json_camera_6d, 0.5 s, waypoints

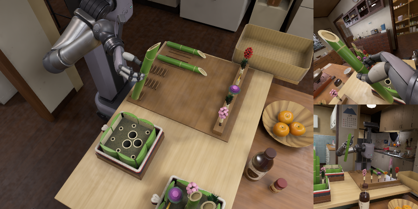R -44 -100 731, 91 42 7, -33 80 -51, 21, tips 13 22 104, 21 55 105, 6 56 105, -8 36 47. Base. Camera 851, -4 -56 -83
{"arm": {"position": [-0.044, -0.100, 0.731], "rotation": [0.266, -0.440, -0.858, -0.327, 0.796, -0.510], "gripper": 0.021, "thumb": [0.013, 0.022, 0.104], "index": [0.021, 0.055, 0.105], "middle": [0.006, 0.056, 0.105], "ring": [-0.008, 0.036, 0.047]}, "base": [0.000, 0.000, 0.000]}

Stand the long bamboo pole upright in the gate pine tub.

{"arm": {"position": [-0.097, 0.011, 0.674], "rotation": [-0.040, -0.554, -0.831, -0.307, 0.799, -0.518], "gripper": 0.006, "thumb": [0.016, 0.046, 0.096], "index": [0.019, 0.043, 0.101], "middle": [0.005, 0.044, 0.100], "ring": [-0.008, 0.036, 0.047]}, "base": [0.000, 0.000, 0.000]}
